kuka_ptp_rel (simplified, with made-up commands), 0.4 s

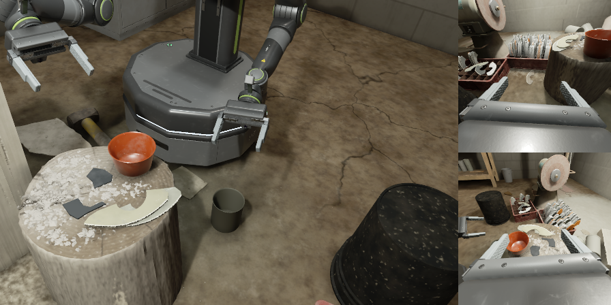R joints 33 -7 82 55 -83 115, 588 57 532, 17 89 -41, 98 -15 9, 110. L joints -38 5 107 -83 -8 -97, 324 347 327, 90 27 -34, 22 -96 -17, 110. Torso joints 304. Camera 1027 672 989, -67 -32 -67, -52 85 11

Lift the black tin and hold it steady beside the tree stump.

R: PTP_REL {A1 -0.02, A2 -0.01, A3 0.06, A4 -0.01, A5 -0.02, A6 0.01}
L: PTP_REL {A1 10.00, A2 7.27, A3 -18.95, A4 -5.09, A5 19.44, A6 2.52}
